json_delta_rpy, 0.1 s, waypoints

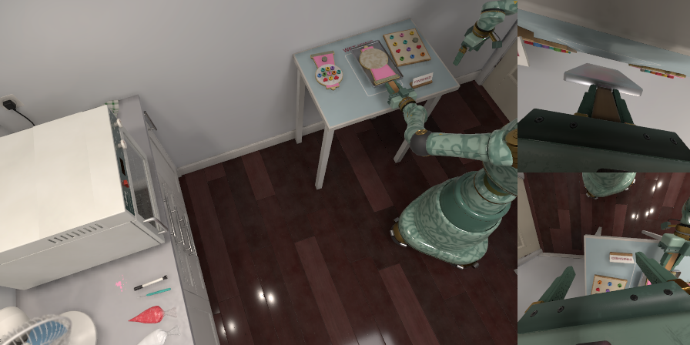R 454 -141 235, 0 0 -100, 0 100 0, 110. L 604 73 69, 94 -29 -15, 30 95 0, 28. Base. Camera 41 1092 1428, 38 -19 -91, -58 -81 -8

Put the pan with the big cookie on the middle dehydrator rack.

{"right": {"position": {"x": -1.1, "y": -0.1, "z": 0.1}, "rotation": {"roll": 0.0, "pitch": -0.1, "yaw": 0.0}}, "left": {"position": {"x": -2.5, "y": 0.2, "z": 21.1}, "rotation": {"roll": -0.6, "pitch": -1.7, "yaw": -0.4}, "grip": 0.00}}
